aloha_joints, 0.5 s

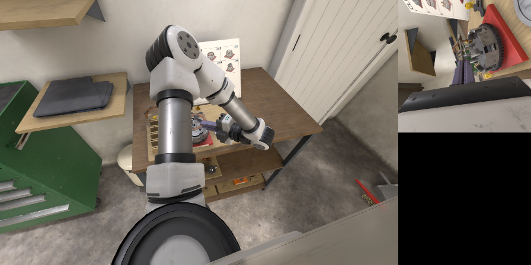R joints 7 119 129 123 105 115 -73, 644 -165 116, 72 65 -26, -19 -18 -97, 2. Torso joints 656. Camera 243 -22 582, 61 -18 -77, -29 -96 0
[0.123, 2.080, 2.253, 2.140, 1.832, 2.008, -1.276, 0.02, 0.656]

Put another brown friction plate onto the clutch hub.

[0.142, 2.051, 2.278, 2.124, 1.839, 2.006, -1.292, 0.00, 0.655]
